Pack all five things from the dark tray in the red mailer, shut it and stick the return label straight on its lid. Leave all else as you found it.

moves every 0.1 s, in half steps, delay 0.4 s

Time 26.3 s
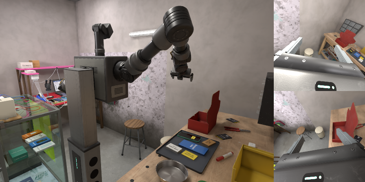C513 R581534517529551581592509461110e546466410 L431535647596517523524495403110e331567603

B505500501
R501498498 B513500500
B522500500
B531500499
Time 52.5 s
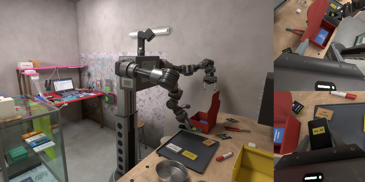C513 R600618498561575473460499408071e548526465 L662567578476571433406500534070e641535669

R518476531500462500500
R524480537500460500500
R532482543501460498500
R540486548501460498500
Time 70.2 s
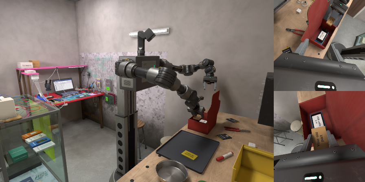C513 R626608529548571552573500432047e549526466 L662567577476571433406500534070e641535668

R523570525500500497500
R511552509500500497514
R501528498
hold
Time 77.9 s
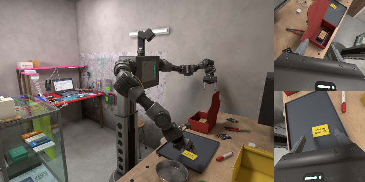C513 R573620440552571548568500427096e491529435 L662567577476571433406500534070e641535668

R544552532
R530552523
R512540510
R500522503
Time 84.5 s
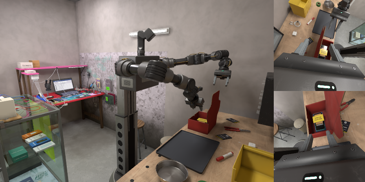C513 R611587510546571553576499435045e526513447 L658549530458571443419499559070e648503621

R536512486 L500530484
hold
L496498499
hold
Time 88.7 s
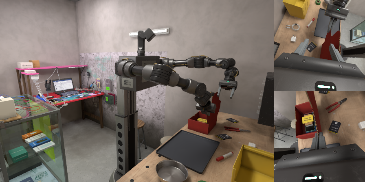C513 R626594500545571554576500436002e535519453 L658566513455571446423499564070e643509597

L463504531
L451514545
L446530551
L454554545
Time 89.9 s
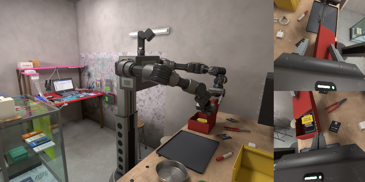C513 R626594500546571554576500436002e536519453 L644583524454570446424500565070e649525619

L500502497498500499460
L500502497498500499460
L501502498498500499469
hold
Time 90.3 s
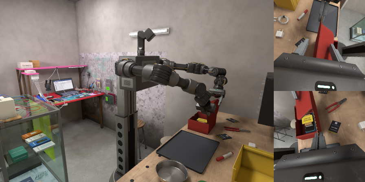C513 R626594500546571554576500435002e535519453 L644584524454571446424499565068e648526618

hold
hold
L500502500501500498528
hold
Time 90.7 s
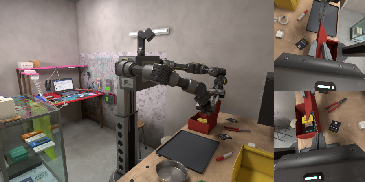C513 R626594500546571554576500436002e535519453 L645584524454570446424500565016e648526618

hold
L500502500
hold
hold
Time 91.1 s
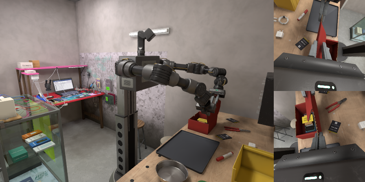C513 R626594500546571554576500435002e535519453 L645584524454571446424500565022e648526618

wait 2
L504474501
L515448507
L536436529
L554446554500500500497
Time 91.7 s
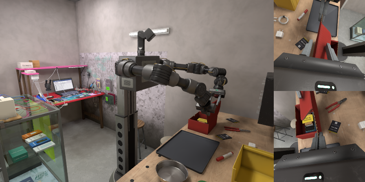C513 R626594500546571554576500435002e535519453 L645584524454571446424500565044e648526618

L566466573
L573486584500500500496
L574500585
L571510583
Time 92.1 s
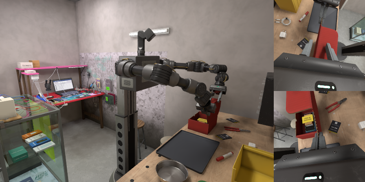C513 R626594500545571554576500436002e536519453 L649574528454571446424500565044e649518621

L564530573
L553550561500500500495e499498502
L539570544e502510501
L531580535
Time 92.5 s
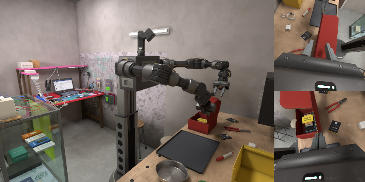C513 R626594500545571554576500436002e535519453 L665572545454571446424500565040e650513627

L523574525
L516560519e499532492
L508534512e502516501
hold
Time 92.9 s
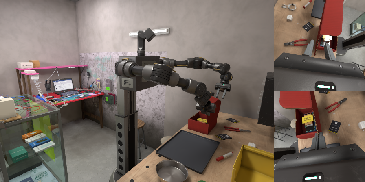C513 R626594500545571554576500436002e535519453 L675583557454570446424500565035e650515626

R499498502
L498498499500500500465
hold
hold
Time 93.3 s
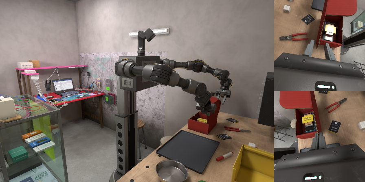C513 R626594500545571554577500436002e535519453 L678594561454571446424500565035e650519625

hold
hold
hold
hold
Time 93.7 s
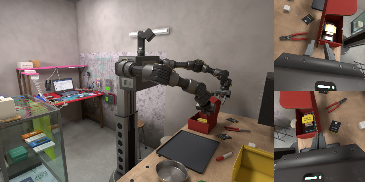C513 R626594500545571554576500435002e536519453 L678593561454571446424500565025e650519625

hold
hold
hold
hold
hold
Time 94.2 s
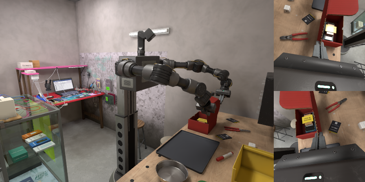C513 R626594500545571554577500436002e536519453 L678594561454571446424500565002e650519625

hold
hold
L496498499
L494496498
hold
L496498499500500500500
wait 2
R497500503500510500500 L494500498500492500500
R493500505500520500500 L489500501500482500500
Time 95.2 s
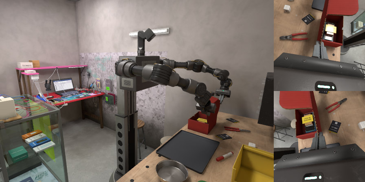C513 R626593500545571554577500436002e535519453 L678593561454571446424500565002e650519626

R491498511500528500500 L485498505500472500500
R490498512500534500500 L481498507499466502500
R490498515501538498500 L481498507499462502500
R491500513501540498500 L479498506497460500500
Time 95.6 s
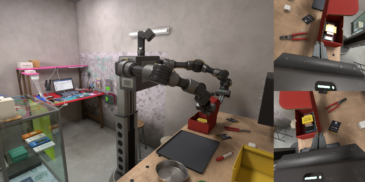C513 R626594499547571553575500434002e535519453 L677594561456571445422500563002e650519628

R494498516501538498500e503502503 L481498507496460502500
R496498517500538500500 L479498506497462503500
R494498519502538501500 L480498504497462503500
R494500519502538501500 L479498503499462502500
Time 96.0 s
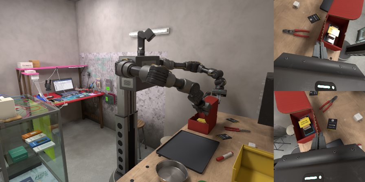C513 R624594501558571540557500418002e530521449 L674594562470572437410500543002e649524648

R497502519500538500500 L479498500499464502500
R497502519500538500500 L479500500497464500500
R500500518502538501500 L479500497497464500500
R500502518502538501500 L480500496499464502500
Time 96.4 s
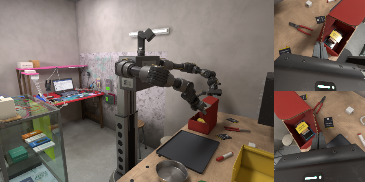C513 R622593504567571522532499405002e531521450 L670593563490571431401500515002e644528663

R501500517500530500500 L484498497499470502500
R500500513500524500512 L487498497497476500512
R500500506 L491498498497488500500
R502500501500504500500
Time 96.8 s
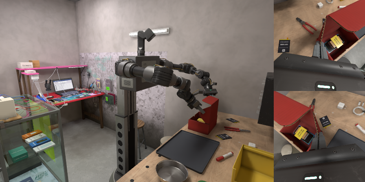C513 R622593508571571503504500400002e539522456 L666593563510571430401501487002e641530670

hold
R499500504500500500511 L495502496500500500511
R499500520 L481502489
R503500539500500500513 L466500478500500500513
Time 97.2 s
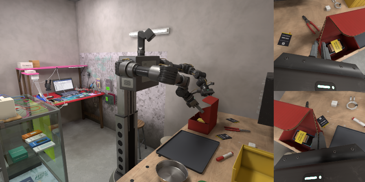C513 R622593511570571490486500401013e547521463 L664593563522570433405500469014e641531671

R514500551 L454500471e511500472
R523500556500500500503e542496552 L449500464500502500504
R532500549 L456500459
R532500536500498500500 L469500460
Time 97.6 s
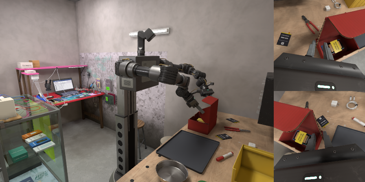C513 R622593512570571490486500401025e548521465 L662593562522570433405500469025e641531670

R512500513498492499500 L487500481498510499500
R490500497497482495500 L502498507495518496500
R473500482497472492500 L512498526494528495500
R467500477495466490503 L517500533492534493500
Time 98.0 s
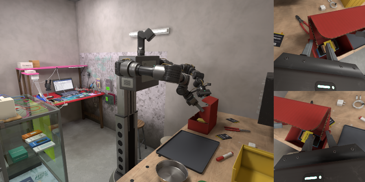C513 R627593523570571490486500401042e556521476 L652593554522570433405500469042e644532662

R471502470494462492500 L524502534491536492500
R476504466494462492500 L528502529491536492500
R482502463494462489500 L533502523491538492500
R482498463495462488500 L533500520491538492503
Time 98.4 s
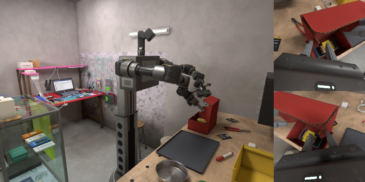C513 R626594523573569497497498400042e552522470 L653593555515568429402502481042e643532666

R479492463494462489500 L533492526491536492500
R473486467495462490500 L528486529491536492500
R472482468495462490500 L526482531491536492500
R478482468494462489500 L526482528491536492500
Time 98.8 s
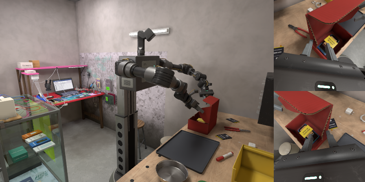C513 R620594515576563515527491404045e533524452 L659594562497563422401508510042e640532672

R498484472494464489500e475484486 L526486507494536492500
R518488473495464490500 L527490487494536492500
R531492476494464492500 L529492472492538493500
R535492478494464492500 L529492467492536493500
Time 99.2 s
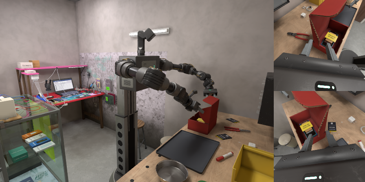C513 R615592509574559531548486413045e524524446 L664591567482559421407515532045e640530672

R537492482492464491500 L523492464491536492500e523470393
R533492486494464489500 L514492465492536491500e516468392
R531498501495464490500 L503496466492536491500e510476400
R529502512494464492500 L495500466492536491500e503486410
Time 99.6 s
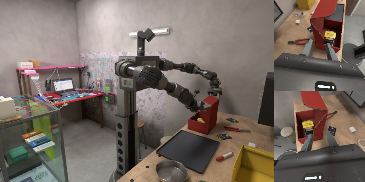C513 R618589504568556547568478430045e521521444 L670589567464556425419522555045e646527659

R527504515494470492500 L491504474494530492500e499496431
R521502513495478493500 L491504479495522496500e498504448
R509502508497486497500 L494504489497512497500e496506470
Le496504489
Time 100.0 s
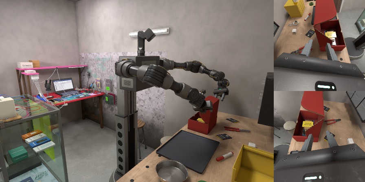C513 R626588501555554563583468454045e531520450 L673587558447554434441532574045e650521633

L497498500
R500498500
R500500503 L497500497
R501500517501502498500 L482500490502502501500
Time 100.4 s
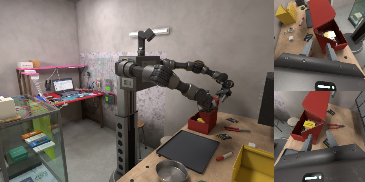C513 R630588504548554569588464467045e536521454 L672588555440554441452536580045e650522626

R504500535501504498500 L466500487
R503498545 L456500486
R501498548 L453500491
R489504541 L459506504
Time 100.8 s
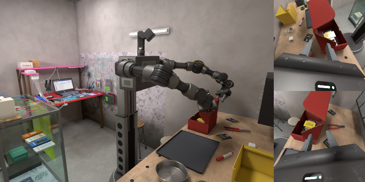C513 R629588504548554569588464467045e536521454 L672588554440554441452536580045e650521626

R477514533 L465514520
R467524532 L464522530
R463532534 L461530533
R463540531 L464540532
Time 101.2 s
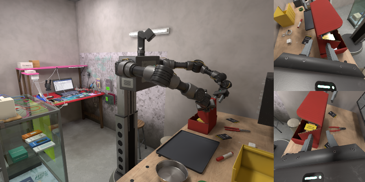C513 R630588512549554569587464466045e537521455 L664588552439554442453535581045e650520630

R467548527 L468546528
R477546520 L477544520
R483542514 L484542515
R491526508 L492526506
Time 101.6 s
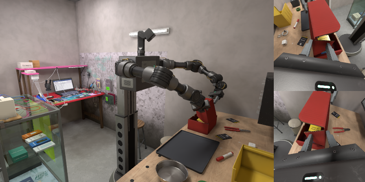C513 R624592518549553569587464466045e536523454 L656592557440554441453535581045e650521639

hold
hold
hold
L505490507503492500500
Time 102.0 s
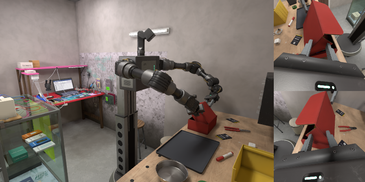C513 R618601523549553569587464466045e534530453 L651602562440554441453535581045e649525643

L510480516507482501510
L506468524511474502500e492472562
R500500500 L493458523514468502523e489464575
L480454517514466502500
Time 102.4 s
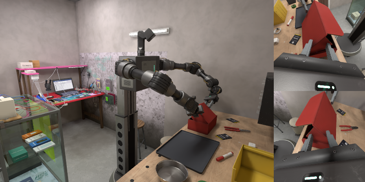C513 R618603523549553569587464466045e534531453 L651603562440554441453535581045e649526643

L465458507514466502504
L445474479511476502500
L427496453506486502500
R500502500 L433518440
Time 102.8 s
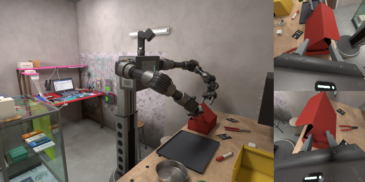C513 R618603523549553569587464466045e534531453 L650595566453560435435527571068e646519659

L455534445
L482542463500500500500
L502542483498500499477
L512530489495500493500
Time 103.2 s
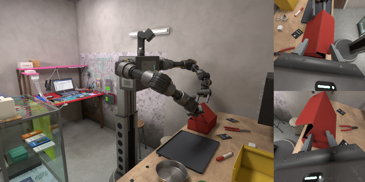C513 R618603523549553569587464466045e534531453 L637593559461563433426522563072e646520661

L515514489491500489500
L511506494494500492500
L507502495
L503502497500500500497
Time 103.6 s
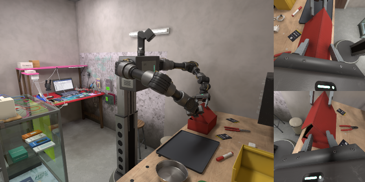C513 R618603523549553569587464466045e534531453 L636600553461562432426523563062e647524655

L501502498
hold
hold
R484486481502502501500 L497512503497500495500
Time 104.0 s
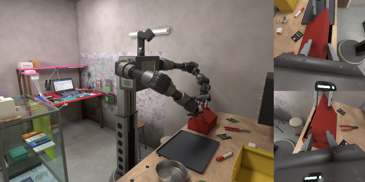C513 R618603523549553569587464466045e534531454 L637601552464561430428529563047e647525655

R470474461502504501500 L492524506494500492509
R460476442506514505500e446474461 L488532511495500493500
R457486434513522509500e436490461 L484534515498500496526
R459496431518528513500e429506463 L479538519
R464502435518532513500 L476538522502500501522
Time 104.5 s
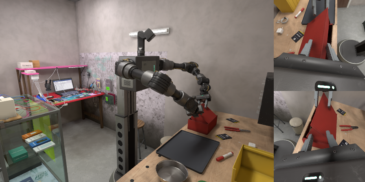C513 R617602522549553569587464465045e533530452 L637601552464561429428530562047e647526655

R467506437517532514500 L477540520
R467506437517532514500 L482542518
R467506437518532513500 L485538514500502500503
R466504439516532512500 L489534509
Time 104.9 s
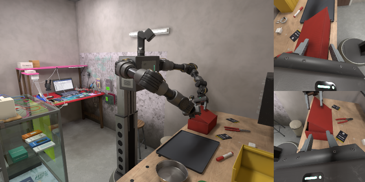C513 R609598509556551565583473451045e520527444 L634608555467560427429535561074e646530657

R465506436518532510500 L495522503
R465506436519532511500 L497506503
R465508433521532510500e438504489 L502482504e502482504
R464506435521532510500 L508460509
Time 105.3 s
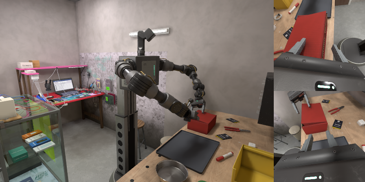C513 R602599496565550557570488430045e506530439 L630616558466560428429534562088e645534658

R464506435520532507500 L528450529
R463504436522532505500 L546454550
R463504436523532504500 L547464553
R464504435523532504500 L537476543
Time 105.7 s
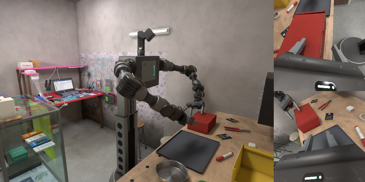C513 R594601480574548546550506414045e489532435 L630616559466560428429534562088e645533660

R465504433523530501500 L521490521
R465506433524530500500
R464506432524530500500 L500500497
R462504433524530497500e458506506 L498500499
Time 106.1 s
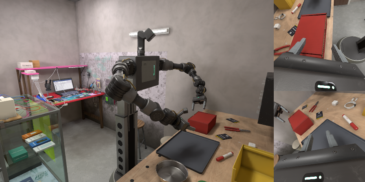C513 R586602466582545535528522407045e476534435 L638607569466560428429534562088e642527669

R464502435524530497500
R464504435524530497500
R465504436524530497500
R464504435525530495500 L500500500
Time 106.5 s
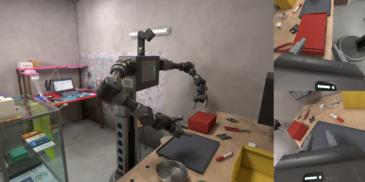C513 R579603452588541524507539408045e466536436 L640606570466560428429534562088e642526669

R461506432525530495500
R461506432524530497500
R461506432524532497500
R464504435524532497500
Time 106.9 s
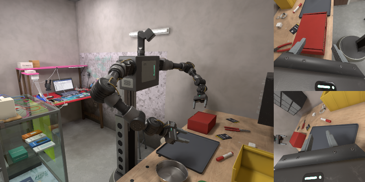C513 R573604440592536513491553415045e460537437 L640607571466560428429534562088e642526669

R462506433524530497500e486500504
R461506432524530497500
R461506432524530497500
R461506435524530497500
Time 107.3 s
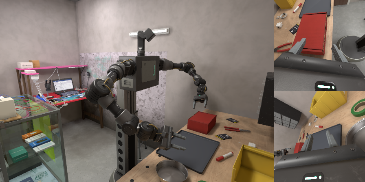C513 R565605425594533498475567430045e454539439 L640606570466560428429534562088e642526669

R461506435524532497500
R460506434524532497500
R460506434524530497500
R460508434524530497500
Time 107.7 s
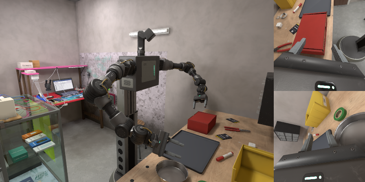C513 R556606409593533482463580453045e450539440 L640606570466560428429534562088e642526669

R460508436524530497500
R460508434524530497500
R458508435524530497500
R458508435524532497500e503494497
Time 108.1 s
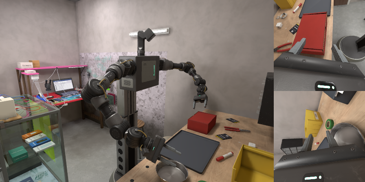C513 R548608395588535468457587477045e448539441 L640606571466560428429534562088e642526669

R460508436524530497500e505492497
R460508436524530497500
R465506446521526497500
R473506461515520497500
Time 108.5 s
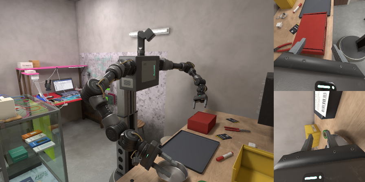C513 R540609383582539458456590500045e447539441 L640606570466560428429534562088e642526669

R486502480508510499500
R495500493
hold
hold
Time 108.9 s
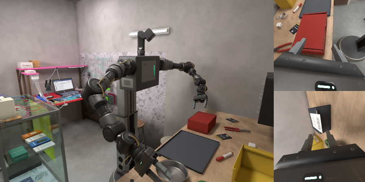C513 R532611370573546449461589524045e449538440 L640606570466560428429534562088e642526669

R500500500
hold
L502500501
L503500500
